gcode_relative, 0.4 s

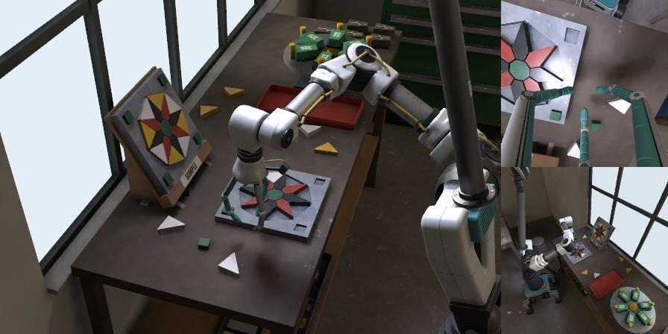R 578 119 868, 0 0 -100, 6 100 0, 50, tips 0 -32 199, 27 16 199, -27 16 200. Base. Camera -59 1149 1974, 42 -67 -61, -85 -52 -1

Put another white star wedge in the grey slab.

G91 G1 X-1.4 Y32.4 Z0.2 A0.2 B-0.1 C20.2 S50.2
